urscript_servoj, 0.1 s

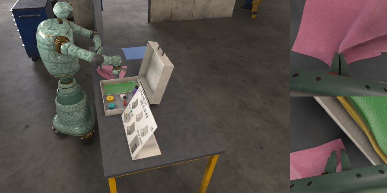R joints 85 37 -108 89 -121 76 -115, 487 -207 14, -1 1 -100, -50 -86 0, 13. L joints 68 13 -93 104 94 -107 123, 351 -5 31, 0 0 -100, -6 -100 0, 2. Torso joints 336. Base. Camera 280 -1950 1160, 21 76 -61, 97 -26 1
servoj([1.4790, 0.6451, -1.8887, 1.5598, -2.1178, 1.3301, -2.0100]) # right
rq_move(225) # right
servoj([1.1858, 0.2249, -1.6178, 1.8106, 1.6424, -1.8679, 2.1398]) # left
rq_move(250) # left
set_torso([0.336])
set_base([0.000, 0.000, 0.0000])

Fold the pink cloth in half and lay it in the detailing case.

servoj([1.4762, 0.6489, -1.8925, 1.5585, -2.1185, 1.3292, -2.0129]) # right
rq_move(224) # right
servoj([1.1864, 0.2237, -1.6179, 1.8095, 1.6435, -1.8685, 2.1404]) # left
rq_move(255) # left
set_base([0.000, 0.000, 0.0004])
